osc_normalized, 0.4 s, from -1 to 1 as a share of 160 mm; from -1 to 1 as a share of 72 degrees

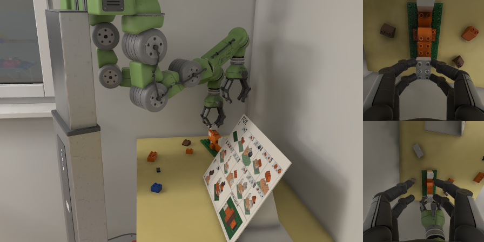R 541 -111 270, 0 0 -100, -97 23 0, 43, tips 18 -29 147, 18 29 147, -18 28 147, -18 -28 146. L 546 53 101, -1 -1 -100, -97 24 1, 25, tips 19 20 145, 18 -21 146, -18 -21 146, -18 20 146. Base. Camera -366 -1213 654, 48 82 -33, 87 -50 1

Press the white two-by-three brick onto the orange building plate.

[0.000, 0.000, 0.000, 0.000, 0.000, 0.000, 0.32, 0.000, 0.000, 0.000, 0.000, 0.000, 0.000, 0.000, 0.000, 0.000, 0.000, 0.000, 0.000, -0.007, 0.007, -0.024, 0.000, 0.000, 0.000, 0.84, 0.000, 0.000, 0.000, 0.000, 0.000, 0.000, 0.000, 0.000, 0.000, 0.000, 0.000, 0.000, 0.000, 0.000, 0.000]
